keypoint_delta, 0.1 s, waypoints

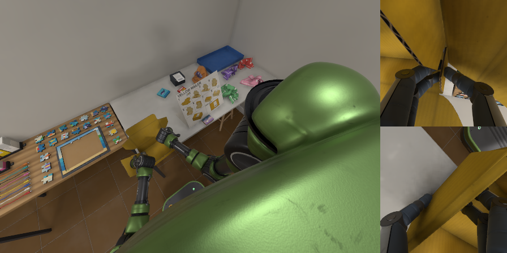R -153 901 400, -1 100 -2, -7 -2 -100, 38, tips 0 -27 145, 12 39 147, -12 17 145. L -339 876 277, -19 80 57, -87 13 -47, 0, tips 0 7 143, 12 -7 145, -12 -6 147. Base. Camera 925, 0 86 51, 100 0 0

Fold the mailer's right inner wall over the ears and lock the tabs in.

R502505498502500483516499513t500525491i500471494m500497499 L499505504498502497498502497t500481490i500519490m500518492 B500500500
